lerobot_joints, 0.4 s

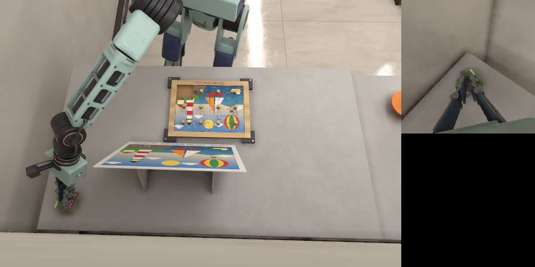R joints -13 75 -40 57 -121 -27 -21, 833 -100 51, 55 -14 -82, -25 -97 0, 10. Torso joints 389. Base. Camera 775 331 895, -32 -15 -94, -39 92 -1
{"j1.pos": -12.5, "j2.pos": 75.2, "j3.pos": -39.8, "j4.pos": 57.4, "j5.pos": -121.0, "j6.pos": -27.0, "j7.pos": -21.4, "grip.pos": 8, "t1.pos": 389.2, "forward.pos": 0.0, "left.pos": 0.0, "turn_left.pos": 0.0}

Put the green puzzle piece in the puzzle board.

{"j1.pos": -1.6, "j2.pos": 56.8, "j3.pos": -18.3, "j4.pos": 79.2, "j5.pos": -117.7, "j6.pos": -18.6, "j7.pos": -57.6, "grip.pos": 0, "t1.pos": 389.0, "forward.pos": 0.0, "left.pos": 0.2, "turn_left.pos": 0.0}
